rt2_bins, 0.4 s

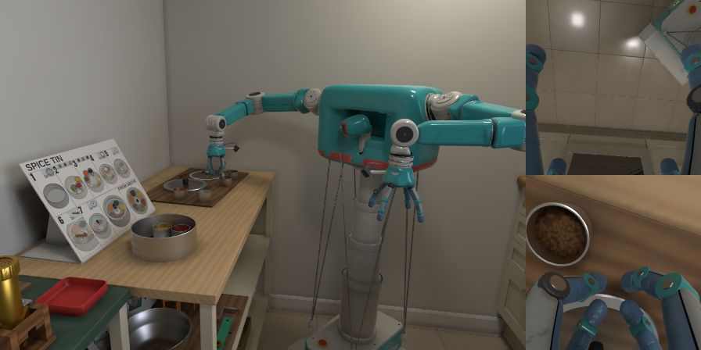R 388 -527 86, -1 -1 -100, 99 14 -1, 21, tips 0 -17 123, 17 0 123, 0 17 123, -17 0 123. L 375 307 148, 0 0 -100, 0 -100 0, 126, tips 0 73 123, 73 0 123, 0 -73 123, -73 0 123. Base. Camera 1279 774 492, -64 -72 -26, -75 66 2

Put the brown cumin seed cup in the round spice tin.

0 129 128 128 128 128 128 213 128 128 128 128 128 128 128 128 128 128 128 128 127 129 128 128 128 128 0 128 128 128 128 128 128 128 128 128 128 128 128 105 129 104
